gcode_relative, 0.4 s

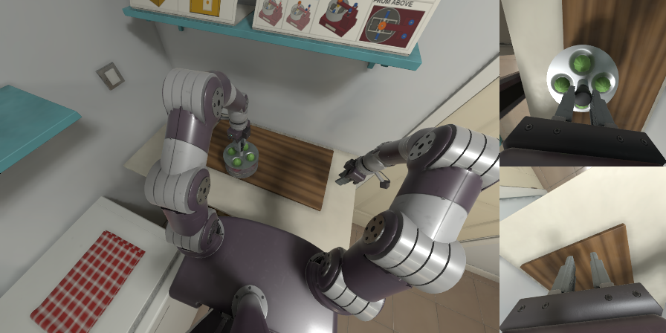R 455 -253 134, 8 19 -98, -94 34 -1, 30. L 453 208 195, 0 0 -100, 97 -25 0, 30. Base. Head 18 57. Camera 8 22 770, 51 16 -84, 30 -95 0

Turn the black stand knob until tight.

T2 G91 G1 X0.3 Y0.7 Z-0.2 A0.1 B-0.2 C-43.5 S0.1
